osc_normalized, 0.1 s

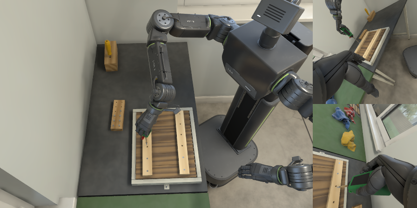R 587 -29 1035, 7 -15 -99, 91 41 0, 37, tips 7 2 104, 19 50 107, 2 53 109, -13 54 104, -29 46 93. L 332 343 1017, 0 -1 -100, -50 87 0, 81, tips 13 10 103, 18 -89 104, 3 -90 105, -11 -90 102, -24 -88 86. Base. Camera 808 406 1993, -28 -46 -84, -85 53 0

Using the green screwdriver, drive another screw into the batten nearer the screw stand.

[0.000, 0.000, 0.000, 0.000, 0.000, 0.000, 0.46, 0.000, 0.000, 0.000, 0.000, 0.000, 0.000, 0.000, 0.000, 0.000, 0.000, 0.000, 0.000, 0.000, 0.000, 0.000, 0.000, -0.003, 0.001, 0.000, 0.000, 0.000, -1.00, 0.000, 0.000, 0.000, 0.000, 0.000, 0.000, 0.000, 0.000, 0.000, 0.000, 0.000, 0.000, 0.000, 0.000, 0.000, 0.000, 0.000, 0.000]
